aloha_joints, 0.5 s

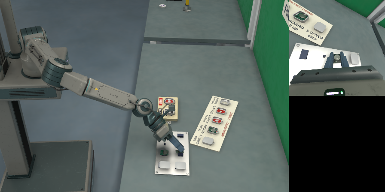R joints 70 81 60 74 -121 26 -152, 687 -477 28, 67 -37 -65, -5 -89 45, 21. Torso joints 524. Camera 493 -1566 1101, 4 80 -60, 100 -5 0
[1.224, 1.419, 1.048, 1.292, -2.116, 0.458, -2.661, 0.19, 0.524]

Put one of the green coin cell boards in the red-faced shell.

[1.226, 1.383, 1.046, 1.313, -2.083, 0.462, -2.665, 0.15, 0.524]
